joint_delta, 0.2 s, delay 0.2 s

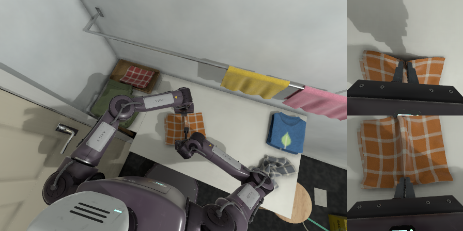R joints 34 40 -69 119 -73 -61 132, 363 -82 48, 35 9 -93, 24 -97 0, 2. L joints 85 -9 -121 53 -63 14 -11, 533 -38 45, 0 0 -100, 23 -97 -1, 10. Torso joints 786. Base. Camera 215 -129 988, 29 16 -94, 23 -97 -9

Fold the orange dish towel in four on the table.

R501498503502486500511498 L503501502503498500500492 B500500500
